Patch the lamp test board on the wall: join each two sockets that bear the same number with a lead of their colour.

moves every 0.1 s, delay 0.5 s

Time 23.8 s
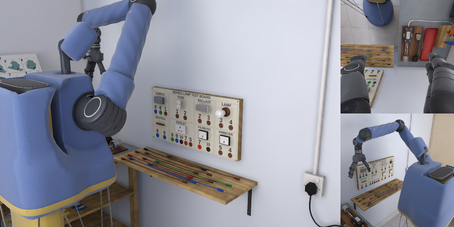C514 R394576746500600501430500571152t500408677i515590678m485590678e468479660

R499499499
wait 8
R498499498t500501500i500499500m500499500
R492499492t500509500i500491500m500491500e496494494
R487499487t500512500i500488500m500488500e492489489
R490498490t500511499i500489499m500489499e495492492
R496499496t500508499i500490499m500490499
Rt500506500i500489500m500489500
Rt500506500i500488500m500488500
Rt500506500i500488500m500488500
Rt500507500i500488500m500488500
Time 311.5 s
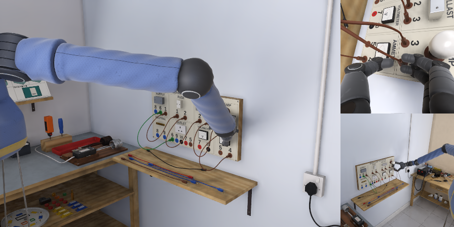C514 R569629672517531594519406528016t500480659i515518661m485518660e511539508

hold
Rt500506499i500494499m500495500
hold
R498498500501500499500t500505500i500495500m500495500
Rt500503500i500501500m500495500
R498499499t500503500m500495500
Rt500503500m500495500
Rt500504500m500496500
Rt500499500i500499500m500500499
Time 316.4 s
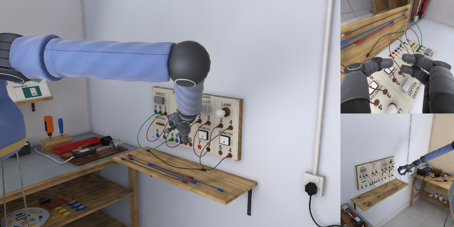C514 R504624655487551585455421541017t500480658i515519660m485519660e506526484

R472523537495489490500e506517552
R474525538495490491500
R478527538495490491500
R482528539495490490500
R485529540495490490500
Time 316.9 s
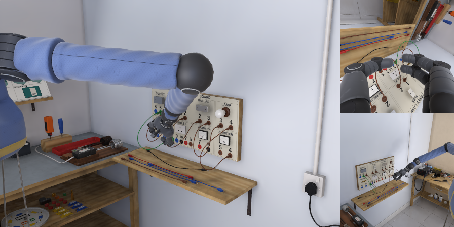C514 R482636671480561577434434536017t500480658i515519660m485519660e511535504

R488530540495490490500
R491529539495490490500e490511560
R494526534496490490500
R497523528496490490500
R500518518495490490500
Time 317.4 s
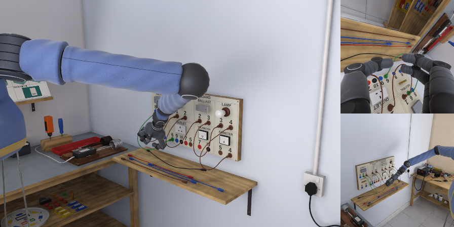C514 R470653693478572566417451525017t500480658i515519660m485519660e512546534

R500512512495491491500
R500506505497494494500
hold
hold
hold
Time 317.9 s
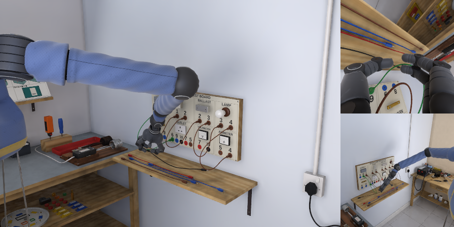C514 R467669712479581556406468510017t500480658i515519660m485519660e506552564

R502512502500497500500
R505525505500493500500
R506530506500491500500
R505528506500491500500e489514519
R504523503e491511515
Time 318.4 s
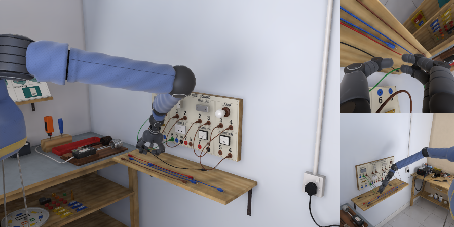C514 R468671714481584551403475504017t500480658i515519660m485519660e504552572

R501514501e494509509
R500508499e496507505
R499504499
hold
R498501499500500500500
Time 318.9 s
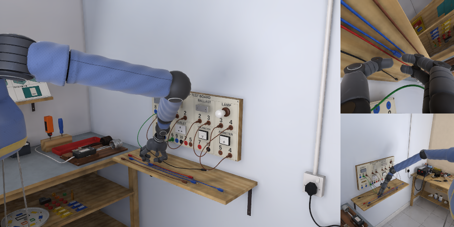C514 R470684717475584548403475492017t500480658i515519660m485519660e500557579

Rt500499501
hold
R498500499
Rt500499502
Rt500504501i500496500m500495500
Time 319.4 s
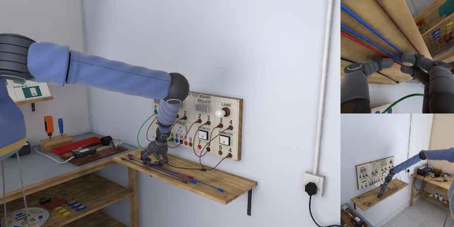C514 R471689717474584548403475492017t500480658i515519660m485519660e499559581

hold
Ri500495500m500495500
Rt500503500i500495500m500495500
Rt500503500m500495500
Rt500503500i500501500m500495500
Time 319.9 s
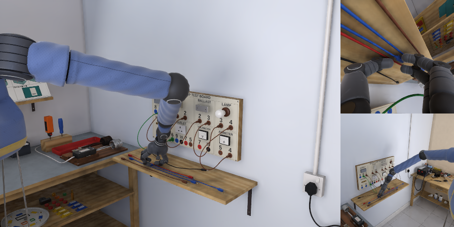C514 R471689717474584548403476491017t500480658i515519660m485519660e499559581

Rt500504500i500501500m500495500
Rt500499500m500495500
Rm500495500
Rt500501499m500499499
Rt500506497i500496498m500497497
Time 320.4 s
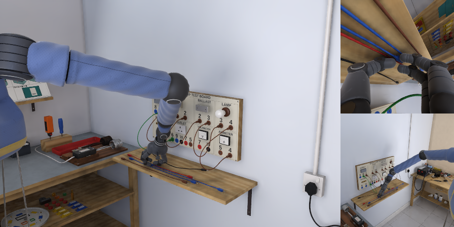C514 R471689717474584548404475491005t500485658i515515660m485511660e499559581

Rt500504501i500496501m500498500
Rt500498501
Rt500502499i500497499m500498499
R500498499t500509495i500493496m500493496
R499494499t500513492i500490494m500491494
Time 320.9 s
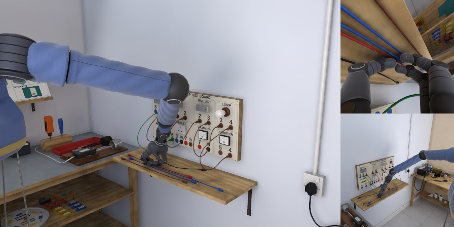C514 R471689717474584548404475491001t500487658i515516659m485505659e499559581

R498487499t500511494i500490495
R496478497i500494498m500491496
R495476496t500508495i500496499m500491495
R497485497t500509495m500490495
R498495499m500494496
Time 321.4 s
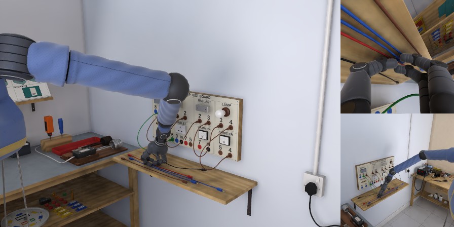C514 R471689717474584548404475492000t500492657i515513659m485502659e499559581

Rt500509495i500497499
Rt500508495m500495496
Rt500503498i500500501m500498498
Rt500500499i500502502m500500499
Rt500497502i500505503m500503501
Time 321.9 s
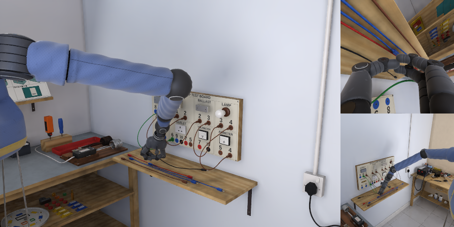C514 R470681716474584548403475492000t500494656i515506656m485502659e501555578

R498497499t500497501i500504502
R496489497t500495501i500504501m500505501
R495481495t500491501i500505501m500509501
R494477494t500489501i500506501m500511501
R494478494
R495486497i500503500
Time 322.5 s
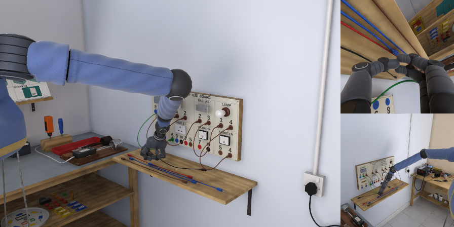C514 R470681716474584548403475492000t500493657i515509658m485505659e501555578

Rt500499500
R499499500m500500499
hold
hold
R502511503500503501500e496506508
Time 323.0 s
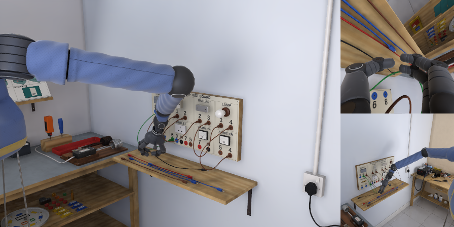C514 R468673714475584548403475492012t500482658i515516660m485516660e503552574

R504524507499506502500
R504530508499507502500
R504528508500506502500
R503522505500504501500
R502515503
